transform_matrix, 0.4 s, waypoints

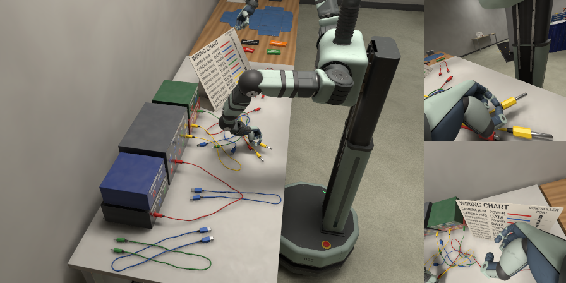R 482 -310 1157, -11 84 -53, 65 -34 -68, 14, tips 14 21 90, 14 58 91, 6 36 62, -8 34 55. L 317 144 832, -54 20 -81, 35 94 0, 0, tips 15 -29 90, 16 -44 92, 6 -37 54, -8 -34 49. Base. Camera 250 1358 1867, 17 -74 -65, -98 -22 -1
right matrix: 0.754 0.648 -0.108 0.482 0.416 -0.344 0.842 -0.310 0.509 -0.680 -0.528 1.157; gripper: 0.014; thumb: 0.014 0.021 0.090; index: 0.014 0.058 0.091; middle: 0.006 0.036 0.062; ring: -0.008 0.034 0.055
left matrix: -0.763 0.349 -0.544 0.317 0.284 0.937 0.202 0.144 0.580 0.000 -0.814 0.832; gripper: 0.000; thumb: 0.015 -0.029 0.090; index: 0.016 -0.044 0.092; middle: 0.006 -0.037 0.054; ring: -0.008 -0.034 0.049
base: 0.000 0.000 0.000

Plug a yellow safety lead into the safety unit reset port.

right matrix: 0.753 0.649 -0.105 0.482 0.418 -0.350 0.838 -0.311 0.508 -0.675 -0.535 1.157; gripper: 0.015; index: 0.014 0.059 0.091
left matrix: -0.758 0.357 -0.546 0.317 0.286 0.934 0.214 0.144 0.586 0.006 -0.810 0.841; thumb: 0.016 -0.039 0.085; index: 0.018 -0.035 0.086; middle: 0.006 -0.038 0.053; ring: -0.008 -0.035 0.047
